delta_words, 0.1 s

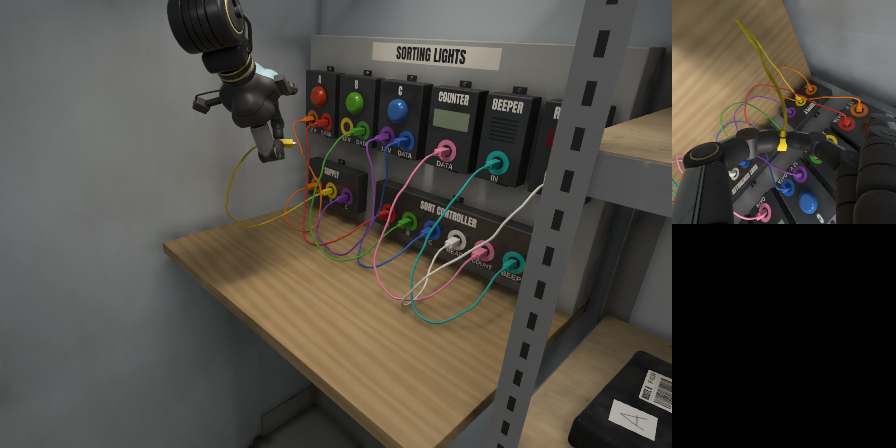R -104 199 840, 27 76 59, -6 -60 80, 6, tips 0 -17 157, 30 115 165, 0 12 159, -30 124 158. Camera 447, 1 40 92, 100 -3 0

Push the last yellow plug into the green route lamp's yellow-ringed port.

R right 9 down 1 away 41 tipaway 3 ccw 9 close 6t500518488i500505496m500470478r500502498
